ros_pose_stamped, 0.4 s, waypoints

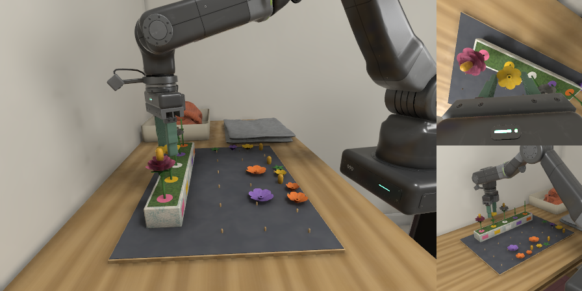R 713 12 140, 0 0 -100, 38 -93 0, 54. Camera 673 522 309, -14 -94 -33, -99 16 -3
pose: {position: {x: 0.7132, y: 0.0123, z: 0.1402}, orientation: {x: 0.981, y: 0.193, z: 0.001, w: 0.001}}
gripper: {position: 0.0541}

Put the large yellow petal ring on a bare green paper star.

pose: {position: {x: 0.7133, y: 0.0123, z: 0.1278}, orientation: {x: 0.981, y: 0.193, z: 0.001, w: 0.000}}
gripper: {position: 0.0537}
